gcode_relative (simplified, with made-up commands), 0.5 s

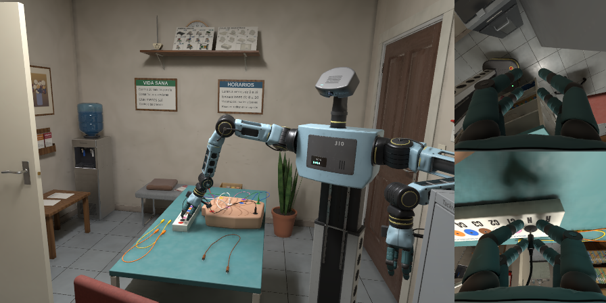R 295 -655 70, 22 -40 -89, 89 46 1, 17, tips 19 -17 131, 19 17 132, -19 12 131, -19 -10 131. L 369 318 208, -1 10 -99, 100 1 -1, 24, tips 19 20 131, 19 -20 131, -19 -20 131, -19 20 131. Base. Camera 1286 400 693, -77 -61 -19, -63 78 2

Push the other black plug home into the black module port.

T1 G91 G1 X0.1 Y0.1 Z-3.9 A0.0 B0.0 C0.0 S17.1
